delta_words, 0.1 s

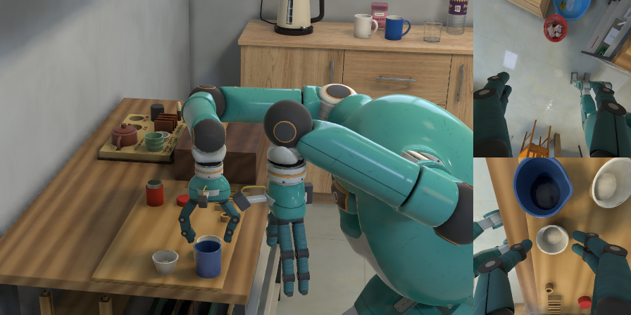R -56 817 1474, -1 100 0, -99 -1 10, 63, tips 0 -40 146, 12 39 147, -12 39 147. L 77 633 1056, 0 100 0, -21 0 98, 126, tips 0 75 145, 12 -74 147, -12 -74 147. Base. Camera 876, 0 39 92, 100 0 0

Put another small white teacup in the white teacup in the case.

R right 1 down 12 away 1 close 8t500505500i500495500m500495500 L right 0
